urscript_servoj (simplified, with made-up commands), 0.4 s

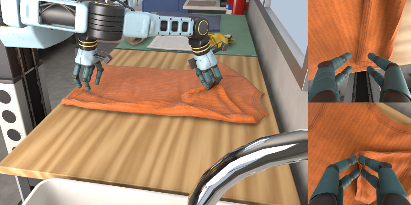R joints 83 4 -98 52 -97 60 -68, 631 16 890, 30 17 -94, 48 -88 0, 0, tips 19 -9 128, 19 5 127, -19 8 129, -19 -7 128. L joints 92 1 -106 120 -90 74 14, 200 -49 892, -12 4 -99, -24 -97 -1, 36, tips 18 26 131, 19 -26 131, -19 -26 131, -19 26 131. Torso joints 704. Base. Camera 611 -975 1335, -16 87 -47, 98 18 -1
right: servoj([1.4555, 0.0620, -1.7158, 0.8995, -1.6991, 1.0519, -1.1818])
right: rq_move(255)
right: set_thumb([0.019, -0.009, 0.128])
right: set_index([0.019, 0.005, 0.127])
right: set_middle([-0.019, 0.008, 0.129])
right: set_ring([-0.019, -0.007, 0.128])
left: servoj([1.5981, 0.0111, -1.8508, 2.0936, -1.5685, 1.2908, 0.2447])
left: rq_move(174)
left: set_thumb([0.018, 0.026, 0.131])
left: set_index([0.019, -0.026, 0.131])
left: set_middle([-0.019, -0.026, 0.131])
left: set_ring([-0.019, 0.026, 0.131])
set_torso([0.704])
set_base([0.000, 0.000, 0.0000])

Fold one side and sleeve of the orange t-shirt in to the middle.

right: set_thumb([0.018, 0.011, 0.117])
right: set_index([0.019, -0.023, 0.108])
right: set_middle([-0.019, -0.023, 0.107])
right: set_ring([-0.019, 0.024, 0.107])
left: servoj([1.5799, 0.0055, -1.8813, 2.0793, -1.5969, 1.2714, 0.2411])
left: set_middle([-0.019, -0.025, 0.131])
left: set_ring([-0.019, 0.025, 0.131])
set_base([0.000, 0.000, 0.0001])
